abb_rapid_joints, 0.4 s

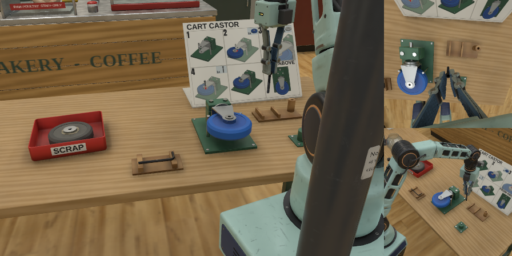R joints 22 29 -3 84 1 67 -32, 525 -221 195, 0 -1 -100, 12 -99 1, 11. Torso joints 256. Base. Camera -267 366 509, 81 -35 -47, -40 -92 -1
MoveAbsJ [21.5,29.2,-3.3,83.5,1.1,67.2,-31.7], vmax, fine, tool0;
g_MoveTo 10.8;
Set_torso [255.5];
Set_base [0.0,0.0,0.0];

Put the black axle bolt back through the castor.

MoveAbsJ [24.2,23.1,7.0,92.0,-3.2,65.3,-70.4], vmax, fine, tool0;
g_MoveTo 0.0;
Set_base [-0.2,0.0,0.0];
